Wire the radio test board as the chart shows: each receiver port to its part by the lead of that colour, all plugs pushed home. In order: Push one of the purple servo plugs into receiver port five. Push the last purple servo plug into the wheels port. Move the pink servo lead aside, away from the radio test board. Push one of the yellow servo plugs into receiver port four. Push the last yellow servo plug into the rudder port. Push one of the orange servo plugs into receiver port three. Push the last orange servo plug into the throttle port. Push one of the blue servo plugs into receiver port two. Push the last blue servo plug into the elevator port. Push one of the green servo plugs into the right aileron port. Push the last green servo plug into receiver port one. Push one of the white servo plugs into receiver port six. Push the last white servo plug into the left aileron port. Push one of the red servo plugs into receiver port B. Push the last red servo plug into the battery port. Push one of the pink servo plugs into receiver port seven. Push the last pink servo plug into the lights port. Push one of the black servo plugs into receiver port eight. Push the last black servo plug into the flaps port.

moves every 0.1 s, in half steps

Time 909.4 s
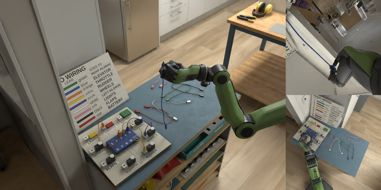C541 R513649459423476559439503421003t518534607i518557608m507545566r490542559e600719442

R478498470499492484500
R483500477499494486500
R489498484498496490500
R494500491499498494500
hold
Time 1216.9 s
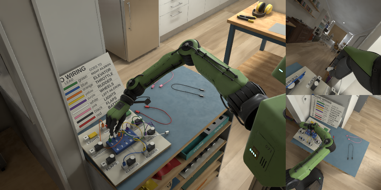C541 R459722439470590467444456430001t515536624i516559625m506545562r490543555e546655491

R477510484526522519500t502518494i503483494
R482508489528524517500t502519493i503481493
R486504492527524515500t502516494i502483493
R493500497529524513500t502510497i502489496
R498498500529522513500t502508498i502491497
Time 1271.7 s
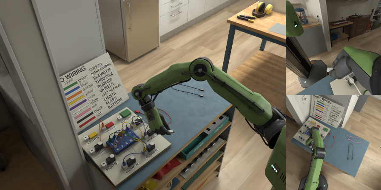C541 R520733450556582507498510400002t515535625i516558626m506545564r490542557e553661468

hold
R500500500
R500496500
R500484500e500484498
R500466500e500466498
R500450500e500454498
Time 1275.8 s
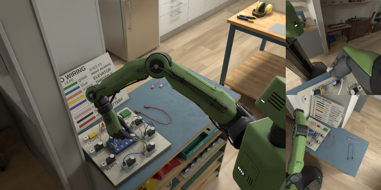C541 R478714429556582510505510401002t516535625i516558626m506545564r490542556e510642450

hold
R498498500500500502500
R479486506502504510500
R458474512504510520500
R444474515503516528500
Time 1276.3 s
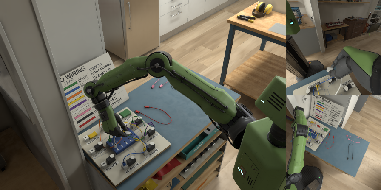C541 R471711431549587509499511401002t516535625i516558626m506545564r490542556e510641450

R440482518502518532500
R442490517500520533500
R444494517498520533500
R444496517497520535500t500510497i501489496
R446498517497518535500t500509497i501490497
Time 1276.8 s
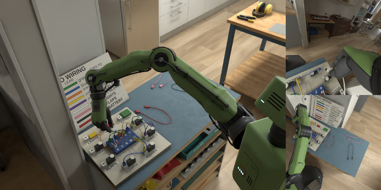C541 R456709435523597502479507403002t516535625i516558626m506545564r490542556e514639455

R446498515499518535500t500510497i501489497m500500499
R448500514498518533500i502490497r500501500
R448500514499520535500t501510497i502489496
R450504514499520535500t501512496i502487495
R449508512501520535500t501510497i501489496
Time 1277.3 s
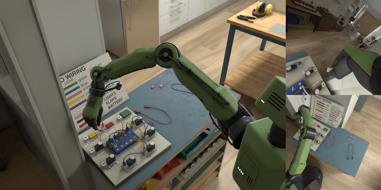C541 R441710439493600499462497408002t515534625i516557626m506545563r490543556e519640461

R451518512502520532500t501511497
R455532511504522532500t501513496i502488496
R463546509506524529500t501514495i502487495
R474556505507524525500t502516495i503485495r500500499
R484564501510522520500t502517494i503483493
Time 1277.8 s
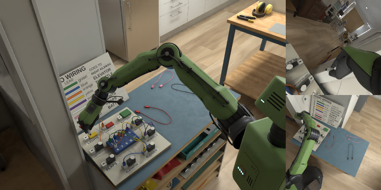C541 R431720442469595508446490417001t515535625i516557626m506545563r490543556e521643466

R493566497512522520500t502519494i503481493m500500499
R499564494516522517500i503481492
R503562493519520515500
R503560495523520514500t501513496i502486495
R503560495527520515500t501509497i500491497
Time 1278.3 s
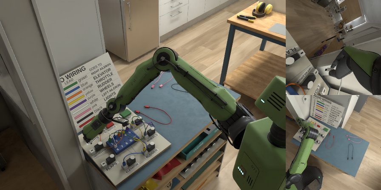C541 R431735442461588527434493425001t515535625i517557626m506545563r490543555e518647465

R503560493529518515500r500500501
R501556494527518513500t502511497i502490497m500500501
R501550494521516514500t502513496i502488496
R501530496512510510500t501511497i502490497
Rt500509497
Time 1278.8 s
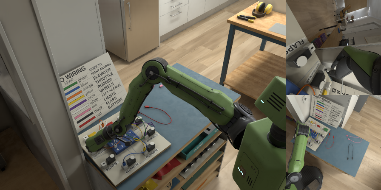C541 R431747441457576549424499435002t515535625i516558626m507545563r490543556e507649452

Rt501510497
Rt501509497
hold
hold
hold
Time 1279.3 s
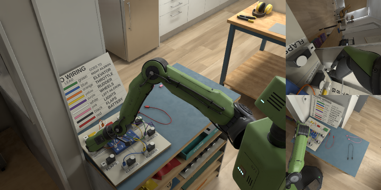C541 R431747441457575549424499435002t515534625i516558626m507545563r490543556e507649452

R496498501499506504500
R494498501496512509500
R494504499
R498506498
hold
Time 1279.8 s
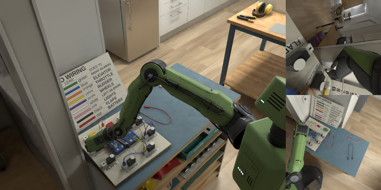C541 R430748441456575550421495439002t515534625i516558626m507545563r490543556e506650450

R500502500
hold
hold
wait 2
R500500500
R500502500
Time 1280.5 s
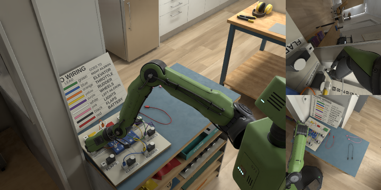C541 R430748441457575550421495439002t515534625i516558626m507545563r490543556e505650449

R500504500500500500500
R500506500
R498504500
R496502501502500500500
R498502500
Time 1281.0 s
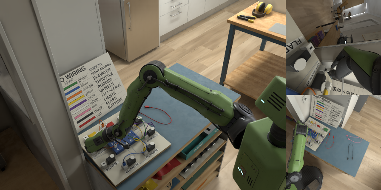C541 R429749442457574551421496439002t515534625i516558626m507545563r490543556e505651448

R498504500
R500504500
R500504500
hold
hold
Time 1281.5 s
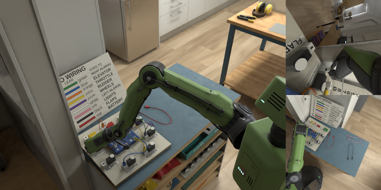C541 R429749442457574551421496439002t515534624i516558626m506545563r490543556e504651448

Rt502511497i501488496
Rt503513497i502487495
R500502500t503515496i503484494
Rt502514496i502486495m500500499r500500499
R500504498t503516495i502485494
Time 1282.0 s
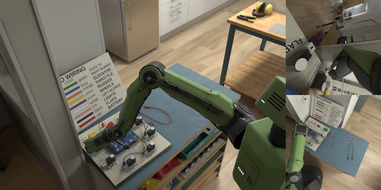C541 R429750442457574551421496439002t515535625i516557626m507545563r490543556e504651448

R502506498t503517494i502483493
Rt503519493i503482492
R500504500500500500500
R500504500t504518494
hold
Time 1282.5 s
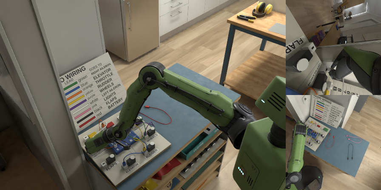C541 R429750442457574552420496440001t514535624i516557626m507545562r490543555e504652447

hold
hold
R500506500t505526489i505474488m500500501r500500501
R500508500t505531486i506470484
R500510500500500500500i506469484
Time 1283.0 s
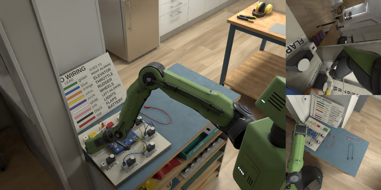C541 R430750441457574552420496440000t514536624i516557626m507545563r490543556e504652447

R502512502
R502514502500502498500m500500499r500500499
R505516503
R505516503
R505516503502500498500
